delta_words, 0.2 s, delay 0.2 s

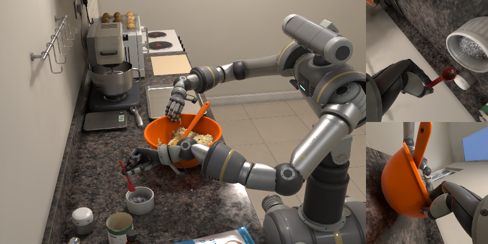R -55 751 1454, -36 71 -61, 21 -57 -79, 0, tips 12 30 104, 18 41 105, 4 43 106, -11 47 103, -24 39 91. L -193 722 1047, -75 19 -64, 62 -13 -77, 7, tips 9 -28 105, 14 -46 106, 5 -48 105, -9 -36 47, -18 -35 42. Camera 1769, -1 46 89, 100 3 0

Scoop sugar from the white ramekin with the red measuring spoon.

R right 0 tipaway 0t502509497i500497499m500497498r501496499l501499500 L right 0 close 7t505476490i502515494m500509496r500500500l500500500
